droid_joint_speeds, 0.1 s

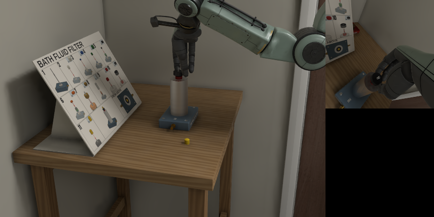R joints -15 25 93 -39 -107 65, 656 33 173, 1 -1 -100, 41 -91 1, 15, tips 5 40 145, 28 79 150, 5 68 147, -16 73 145. Torso joints 770. Base. Camera 223 1148 522, 38 -85 -37, -92 -40 -2

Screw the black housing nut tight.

[0.02, 0.00, 0.02, 0.00, 0.00, -0.03, 0.87, -0.006, -0.011, 0.001, 0.000, 0.000, 0.000, 0.000, 0.000, 0.000, 0.000, 0.012, 0.000, 0.000, 0.000, 0.000, 0.00]
